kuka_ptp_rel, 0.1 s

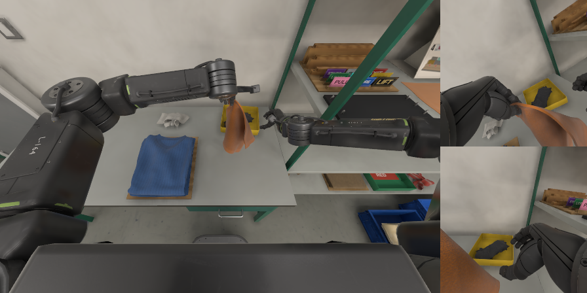R joints 96 57 -121 118 12 -48 139, 567 -186 420, 38 47 -80, 88 -44 17, 45, tips 13 10 104, 18 68 105, 3 68 105, -10 68 102, -23 70 92. L joints 89 19 -86 102 44 -81 90, 563 -44 525, 18 -17 -97, -98 -3 -17, 0, tips 12 -34 105, 19 -44 106, 3 -40 106, -10 -38 102, -24 -40 91. Torso joints 838. Base. Head 0 54. Camera 128 -1 860, 58 0 -82, 0 -100 0

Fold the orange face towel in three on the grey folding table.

R: PTP_REL {A1 0.09, A2 2.38, A3 0.10, A4 -0.12, A5 -0.80, A6 4.20, A7 -0.49}
R: GRIP(45.5)
